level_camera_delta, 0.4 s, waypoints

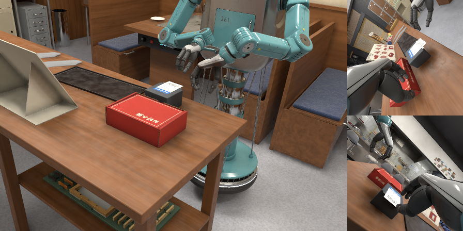R 73 500 1327, -33 83 -45, -49 -56 -67, 26, tips 15 26 124, 21 68 126, 4 68 125. L 142 474 1074, -12 98 -18, 89 3 -45, 36, tips 15 -22 124, 21 -72 125, 4 -73 125. Base. Camera 630, 3 48 87, 100 -6 0

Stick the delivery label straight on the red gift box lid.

R489536484487500510499t500500500i500500499m500500500 L500500500500500500501t500500500i500500500m500500500 B500500500
